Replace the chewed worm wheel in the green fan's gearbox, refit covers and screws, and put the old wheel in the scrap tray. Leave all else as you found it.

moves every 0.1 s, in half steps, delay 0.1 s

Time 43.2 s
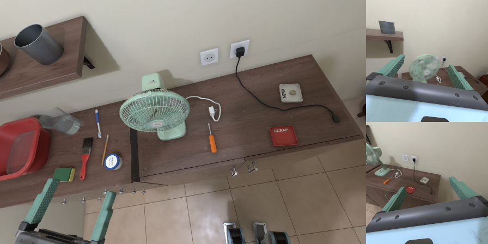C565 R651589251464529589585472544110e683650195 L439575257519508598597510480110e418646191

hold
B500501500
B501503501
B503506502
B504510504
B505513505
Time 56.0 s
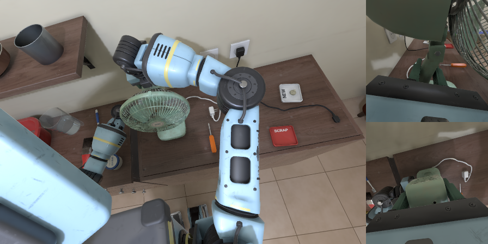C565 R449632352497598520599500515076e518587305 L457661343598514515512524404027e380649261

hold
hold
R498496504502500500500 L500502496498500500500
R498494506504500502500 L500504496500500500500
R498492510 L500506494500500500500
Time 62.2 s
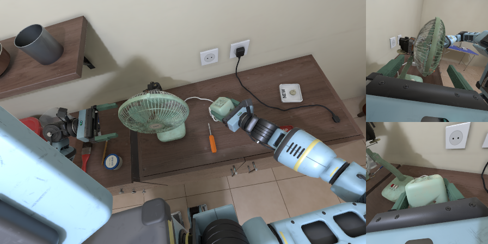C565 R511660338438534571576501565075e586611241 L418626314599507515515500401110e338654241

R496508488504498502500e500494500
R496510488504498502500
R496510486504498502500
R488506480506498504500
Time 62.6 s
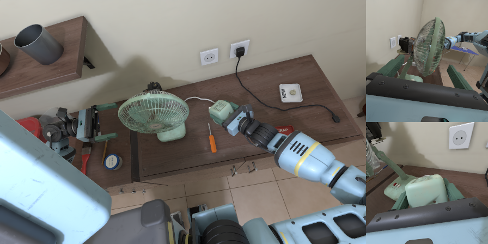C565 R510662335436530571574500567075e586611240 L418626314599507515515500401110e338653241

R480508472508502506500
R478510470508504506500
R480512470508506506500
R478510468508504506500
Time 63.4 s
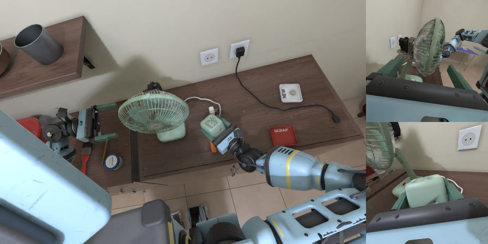C565 R498666320438513578578498562075e583608252 L418625314599507515515500401110e338653241

R435512431518510514500e435558605
R435510429518512514500
R433512429518512516500
R433512429518512516500
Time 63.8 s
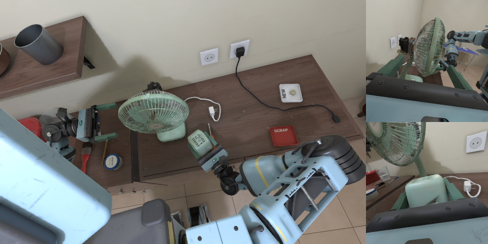C565 R484669304444497583583498556075e569620274 L418625314599507515515500401110e338653241

R441516433518510514500e426616509
R455528447514508510500e452602477
R472540464508504506500e472576466
R486542484e490548468
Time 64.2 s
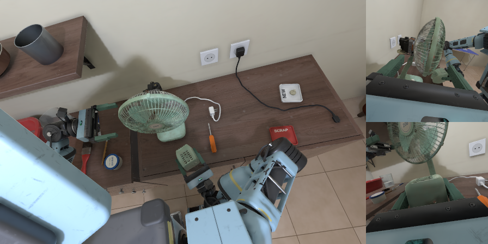C565 R471674290452481586587500549075e553644277 L418626314599507515515500401110e338653241

R496538498e500528472
R500530500500500500500e502516480
R502518500e500510486
R500508500
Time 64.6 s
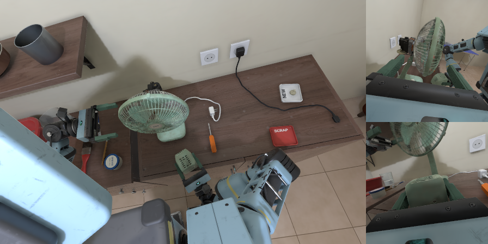C565 R469682288453479586588500548075e552652271 L418625314599507515515500401110e338653241

hold
hold
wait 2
L500498500
hold
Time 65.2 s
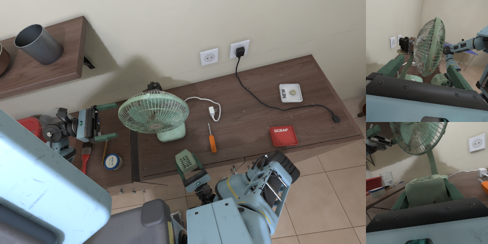C565 R469683288453479586588500548075e552652271 L418626314599507515515500401110e338653241

hold
hold
R500506500
R500508500e504506490
Re506506488
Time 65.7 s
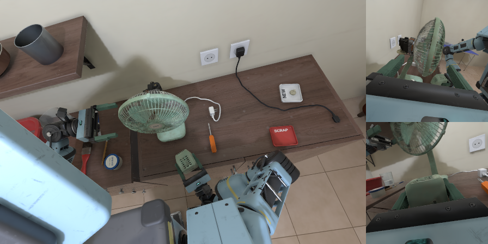C565 R469683288453478586588500548075e552653270 L418625314599507515515500401110e338653241

R500508500
hold
hold
R500504502496500498525 L524504502500504500500
R500496502 L546508505500506500500
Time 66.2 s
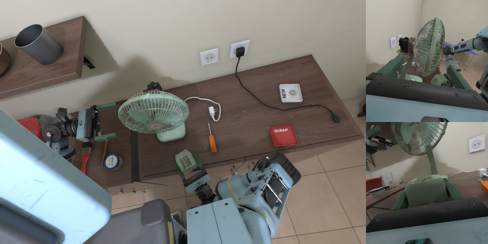C565 R469683288453477585588500548075e553653269 L418625314599507515515500401110e338653241

R500464502 L546508505
R504432504 L536504504500502500500
R520420514e542446505 L532502504
R540430527496502498500 L532504504
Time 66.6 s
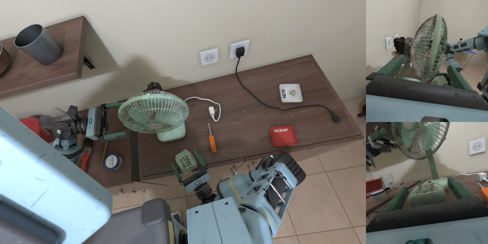C565 R470676289453479586588500548100e556650269 L427627315599507512512500401110e343654245

R561472545478510492500 L534502504
R577516555460522487500 L532502504
R581544557446530483500 L518502502
R579556553440532481500e534440488
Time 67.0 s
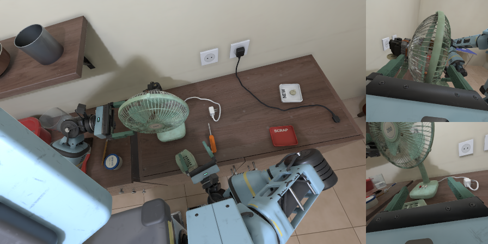C565 R482669298460496592592502540100e569634267 L435627316599507512512500401110e347654247

R575562547440532481500
R571564541442530481500
R554548527456522487500
R526522512478512494500 L502500500
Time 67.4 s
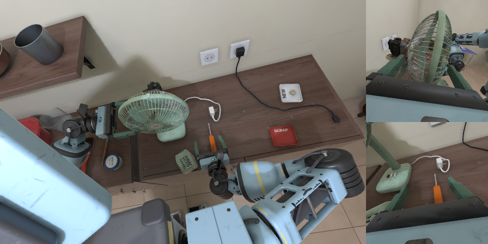C565 R500683309487545588599501514100e575621264 L435627316599507512512500401110e347654247

R508506502494504498500
R500500500 L500500500
hold
R498508500500500500491 L500500500500500500491
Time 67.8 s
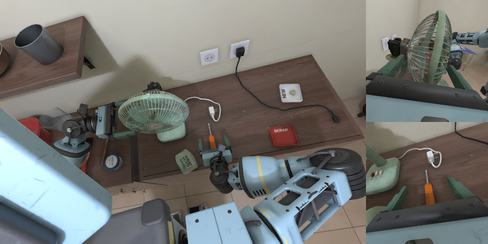C565 R502684310490550586599500511100e575621264 L435627316599507512512500401110e347654247

R496522502
R496530504500500500491 L500500500500500500491
R498528502
R500526500500500500491
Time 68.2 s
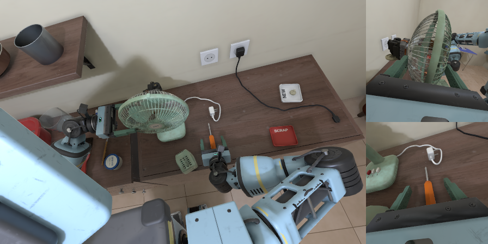C565 R501689311490550586599500511082e574623265 L435627316599507512512500401092e347654247

R502526500
R500520500500500500491
hold
R500502500500500500491
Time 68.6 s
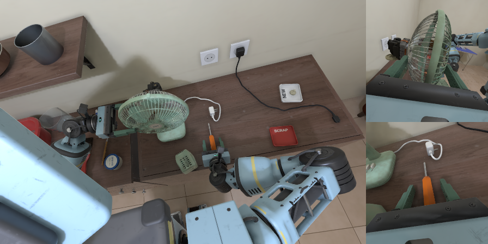C565 R501694311490550586599500511064e572626266 L435627316599507512512500401092e347654247

hold
R500500500500500500491
hold
R500500500500500500494
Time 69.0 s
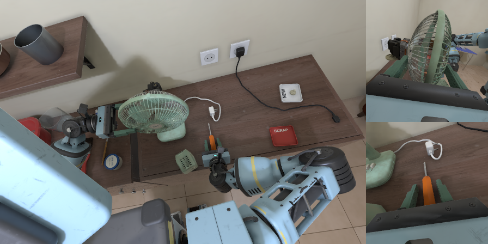C565 R501694311490550586599500511046e572626267 L435627316599507512512500401092e347654247

hold
R500500500500500500494
hold
R500500500500500500494
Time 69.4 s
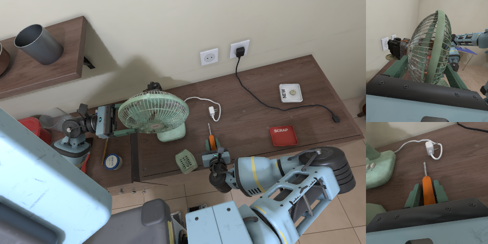C565 R501694311490550586599500511034e572626267 L435627316599507512512500401092e347654247

hold
R500500500500500500494
hold
R500500500500500500494
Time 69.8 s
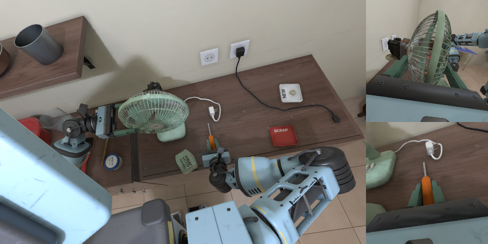C565 R501694310490550586599500511025e572626267 L435627316599507512512500401092e347654247

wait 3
R500472510500496500500
R502450512500488500500
R510462472500468500500
R519492426500452500500
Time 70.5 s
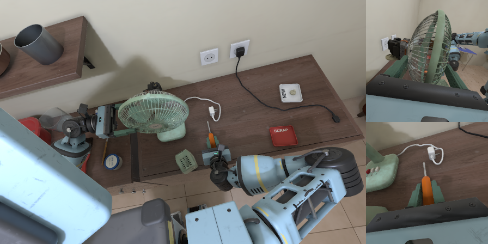C565 R501688312487550586599500515025e575622264 L435627316599507512512500401092e347654247

R519518418500462500500
R511536436500482500500
R506536464500494500500
R502526486
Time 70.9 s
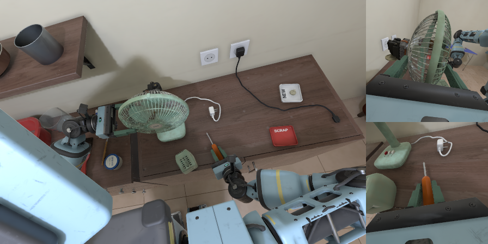C565 R505690297466550580592500539025e582614252 L435627316599507512512500401092e347654247

R500514494
hold
R500502500
hold
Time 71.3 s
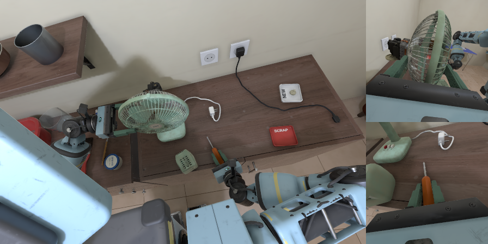C565 R505694295465550580592500540025e582616253 L435627316599507512512500401092e347654247

R500502500498500500517
hold
R500500502
hold
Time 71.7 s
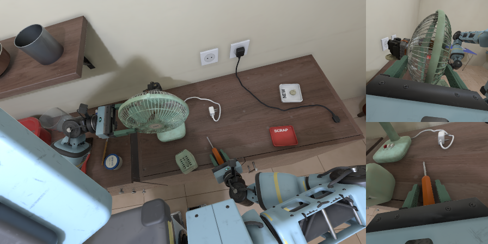C565 R505694295465550579592500540042e582615253 L435627316599507512512500401092e347654247

hold
hold
R502500500504500502500
R502500500518500508500
R502500496534500514500e484536522
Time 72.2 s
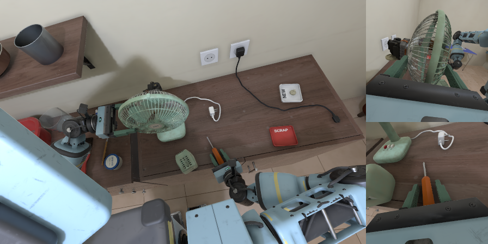C565 R505694295465549580592500540042e582616253 L435627316599507512512500401092e347654247

R502500494540500517500
R502502492542500519500
R504506490542500519500
R504508490538500517500
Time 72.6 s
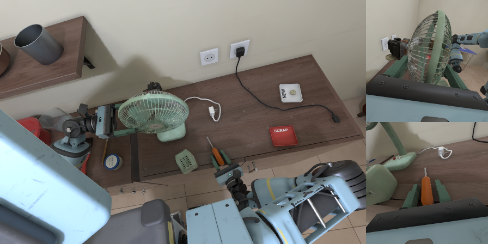C565 R506694294461520590592500540042e577626258 L435627316599507512512500401092e347654247

R502510492520500510500
R502510494504500502500
hold
hold
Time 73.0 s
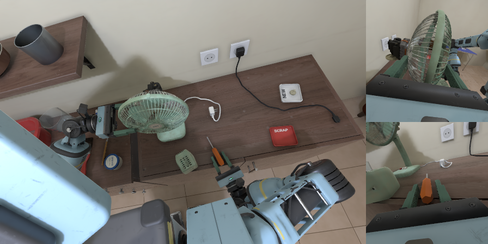C565 R506693293460498591591499540042e573634259 L435627316599507512512500401092e347654247

R502512496494500500460
R502512496494500500460
R498512494496500502465
hold
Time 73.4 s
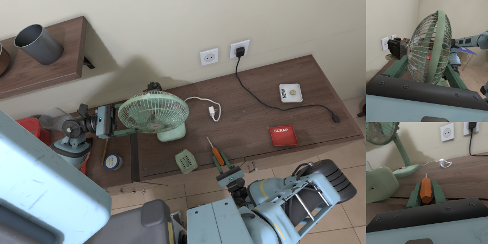C565 R506693293459499591591499541026e573634259 L435627316599507512512500401092e347654247

hold
hold
R498476500
R500438508494500504500
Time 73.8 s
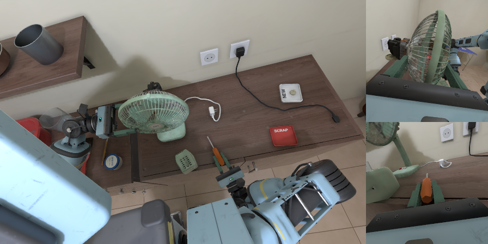C565 R506693293459499591591499541025e573634259 L435627316599507512512500401093e347654247

R509414542488502522500
R515418572481502544500
R517422592475502556500
R519426598473504558500
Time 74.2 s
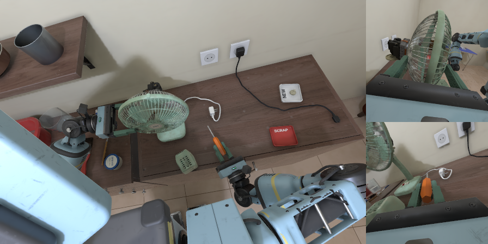C565 R508676304461500592589525538025e580620255 L435627316599507512512500401092e347654247

R519428598473504558500
R519426598473504558500
R513422594473504560500
R505420586471506560500
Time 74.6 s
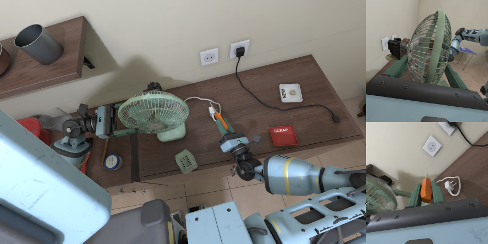C565 R512659325462502593568568526025e584608249 L435627316599507512512500401092e347654247

R499430568471510546500
R495444546470512532500
R492452536470514524500
R490452534470514522500
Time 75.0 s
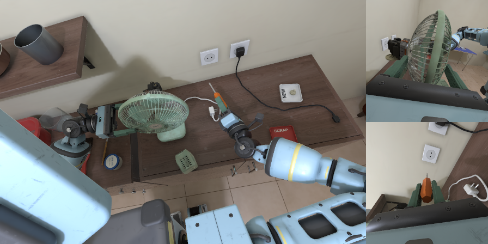C565 R511643340469513594541591501025e585603247 L435627316599507512512500401092e347654247

R486452528470514522500
R484454522470514522500
R484454522470514522500
R482452522468514522500
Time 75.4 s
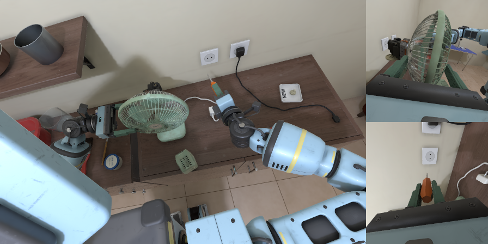C565 R508633345474527593526594480025e584603249 L435627316599507512512500401092e347654247

R478448524466516524500
R476444524464518524500
R474440524462518527500e469490566
R468428528454520533500e461478577
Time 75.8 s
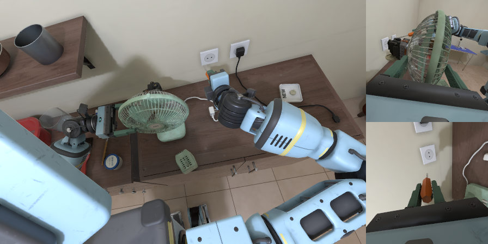C565 R503621350478546586505589454025e580603259 L435627316599507512512500401092e347654247

R460414531449524539500
R444412525443528543500
R430414517439530543500
R422430503438540531500
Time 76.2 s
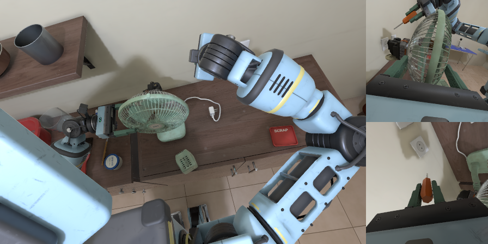C565 R493602355475570566470560426025e568597278 L435627316599507512512500401093e347654247

R420450491440554511500e375430586
R412466477442560499500e363420570
R402476465442560495500e359410546 Le502500500
R399482459444558493500e360406522
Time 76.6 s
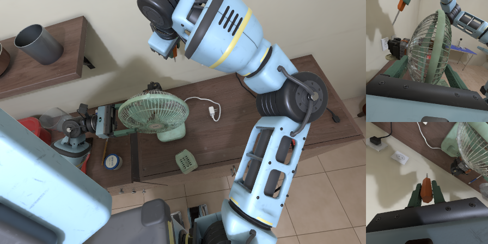C565 R474592352488593536436520426025e541583297 L435627316599507511511500401093e347654247

R401484459448556493500e362414504
R414492467460542497500e384438496
R428502479478526500500e418462493
R442512489492512500500e446478493
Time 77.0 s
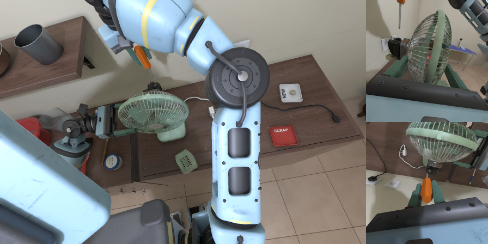C565 R454589344500600503413502450025e512565299 L435627316599507512512500401092e347654247

R450516493e458490497
R466514496e474498500
R486506498
R498500500500500502500
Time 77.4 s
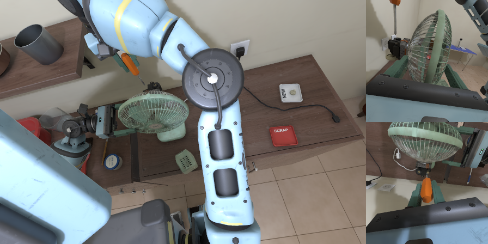C565 R445592342501600501412501453025e502562298 L435627316599507512512500401092e347654247

hold
hold
hold
R502500500500546500500
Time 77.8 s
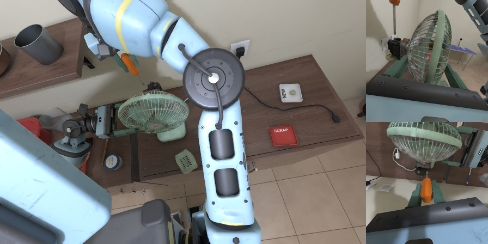C565 R445592342500600501412500453025e503562298 L435627316599507512512500401092e347654247

R502500500500592500500
R502498498500608502500e502484492
R502500496500610502500
R502500496500610500500
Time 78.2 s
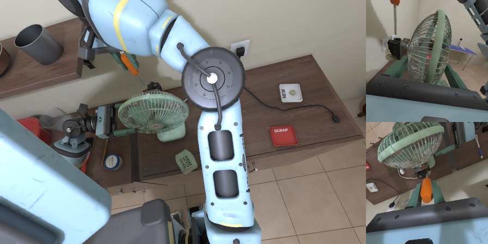C565 R445592342500600501401500516025e503561297 L435627316599507512512500401092e347654247

R502502496500610500500e502488492
R500504498502610502500
R502508498502610502500
R502512500500610500500e504488492
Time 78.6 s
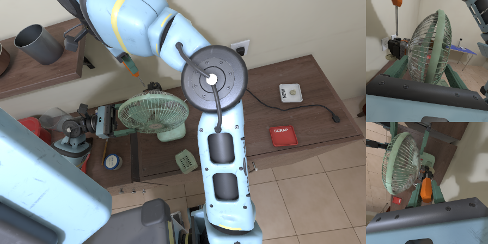C565 R445593341500600501446499584025e504558295 L435627316599507512512500401092e347655247

R500512500500602500500e498486492
R500506498500564500500e500490494
hold
hold
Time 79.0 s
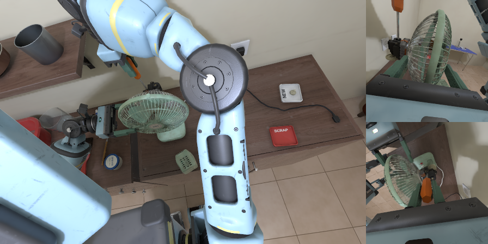C565 R445595341500600500503500600025e504556294 L435627316599507512512500401092e347654247

R500500500
R500500500500500500500
hold
R498500502
R494504504
R492508504
R494510502
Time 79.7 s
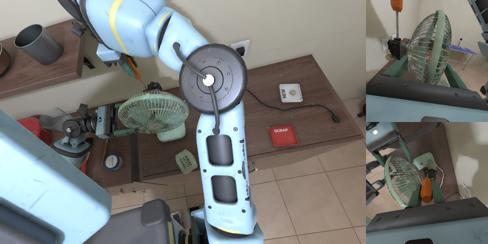C565 R444595341500600500503500600025e503556294 L435627316599507512512500401092e347654247

R498510500
R500508500
hold
R500504502
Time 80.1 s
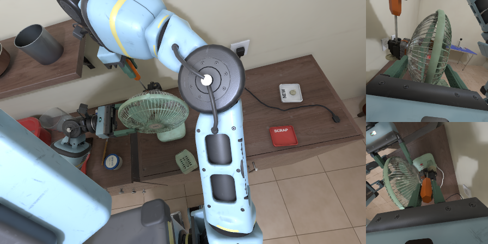C565 R444597341500600500503500600025e503557295 L435627316599507512512500401092e347654247

R500506500
R500504500
hold
hold
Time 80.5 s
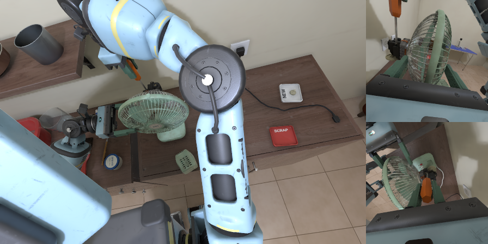C565 R444598341500600501503499600025e503557295 L435627316599507512512500401092e347654247

R500508500500478500500
R500512500500450500500
R500514500498418500500
R500514500498394500500e510518510
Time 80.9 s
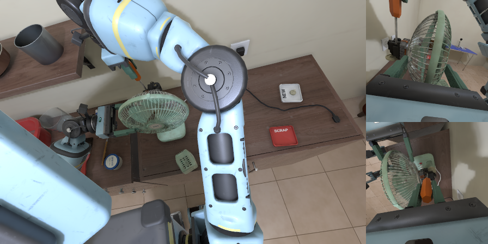C565 R444598341500600501477499597025e504558295 L435627316599507512512500401092e347654247

R502514502498384500500e508516510
R500514502496382498500e504518508
R500514502498380498500e504518510
R500514502498380498500e502520512
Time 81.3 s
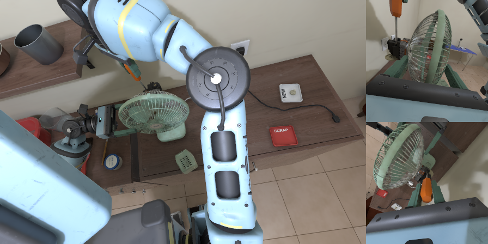C565 R444598341500600501411499546025e505561297 L435627315599507512512500401092e347655247

R502514502498380498500e502522514
R502514502496380500500e504522512
R502514502496380500500e502520512
R500514502498380498500e500518510
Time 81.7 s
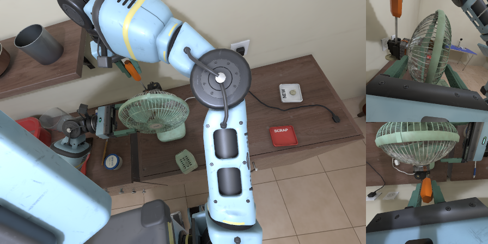C565 R444598341499600501409500459025e505564299 L435627315599507512512500401092e347654247

R500514502498380498500e502518508
R500514502498380498500e502518508
R500514504496380498500e500518506
R500514504496380498500e498520508
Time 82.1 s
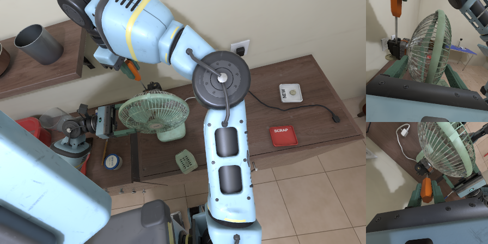C565 R444598341500600502475502403025e505567300 L435627315599507512512500401092e347654247

R498514502498380498500e498516508
R498514502498380500500e502514506
R500514502498380500500e502516508
R500514502498380500500e502516508
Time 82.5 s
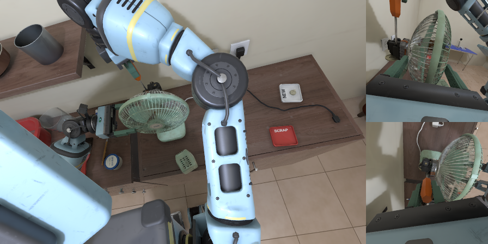C565 R444598341500600501560501420025e505569301 L435627315599507512512500401092e347654247

R498514502498380498500e500516506
R498514502498380498500e496516508
R498514502496380498500e498518506
R498514502496388500500e500516506
